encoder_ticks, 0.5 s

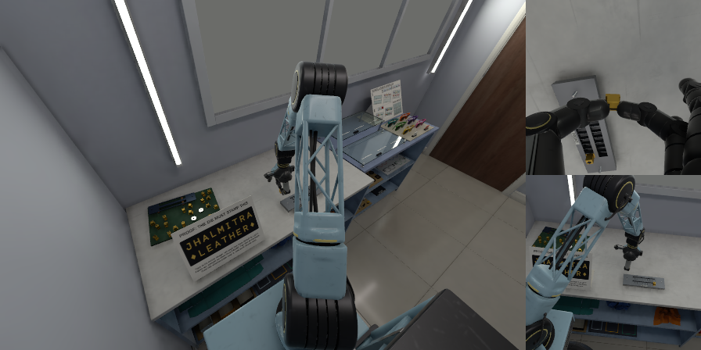R joints 35 46 6 104 -9 30 -13, 628 -328 879, 0 0 -100, 99 -17 0, 8, tips 0 -17 158, 30 95 176, 0 15 161, -30 95 176. Torso joints 574. Base. Camera 11 161 1730, 62 -37 -69, -52 -86 0
2441,2568,2116,3235,1948,2391,1899,8,0,-17,158,30,95,176,0,15,161,-30,95,176,574,0,0,2048

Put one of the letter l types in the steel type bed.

2607,2600,2152,3178,1902,2424,1673,0,0,-13,155,30,95,176,0,8,157,-30,95,176,575,0,0,2048
